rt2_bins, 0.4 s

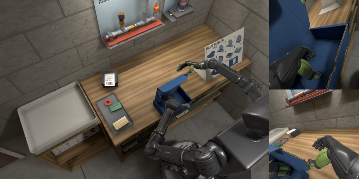R 575 -164 923, 0 78 -62, 100 5 6, 48, tips 15 15 124, 21 79 126, 4 78 125, -13 79 122, -28 81 109. L 453 12 797, 0 -1 -100, -79 61 -1, 60, tips 15 -10 124, 21 -84 125, 4 -86 125, -13 -86 122, -27 -88 109. Base. Camera 98 551 1990, 43 -28 -86, -53 -85 0

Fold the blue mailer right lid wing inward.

0 103 129 124 143 135 123 108 128 123 128 128 131 128 128 132 128 128 131 128 128 132 128 128 128 128 128 128 128 92 128 128 128 128 128 128 128 128 128 128 128 128 128 128 128 128 128 128
